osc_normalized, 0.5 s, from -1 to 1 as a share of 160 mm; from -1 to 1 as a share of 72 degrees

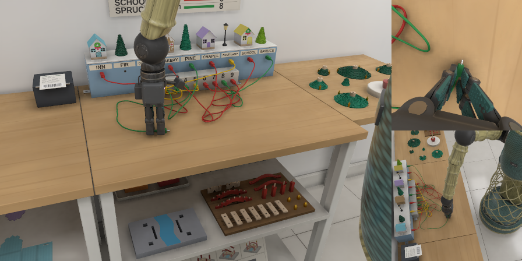R 712 -230 818, 0 -1 -100, -52 85 0, 11. Camera 226 452 1299, 40 -76 -51, -88 -48 2

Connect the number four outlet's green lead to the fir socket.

[0.011, 0.002, 0.065, 0.001, 0.001, 0.021, 1.00]
